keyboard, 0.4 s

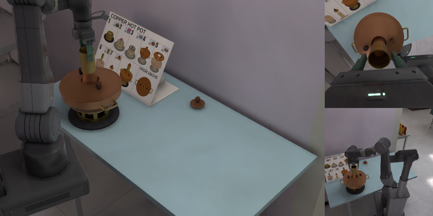R -298 954 1581, 0 100 0, 45 0 -89, 73. Base. Camera 1262, 0 61 79, 100 0 0

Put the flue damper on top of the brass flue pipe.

> d3 r51 w1
